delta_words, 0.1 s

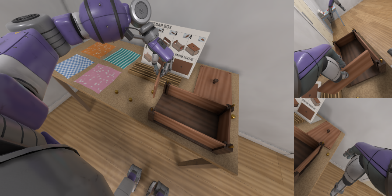R 442 273 45, 0 100 0, 48 0 88, 96, tips 15 -12 123, 21 106 124, 4 106 125, -13 107 122. L 59 296 350, -2 100 -4, -91 -1 41, 3, tips 16 -36 124, 22 -54 126, 3 -53 125, -13 -50 122. Base. Head 29 54. Camera 519, 0 81 58, 100 0 0

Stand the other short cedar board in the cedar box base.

R right 0 L right 10 down 1 near 19 cw 8 close 3t500479492i498513495m500502499r500503499
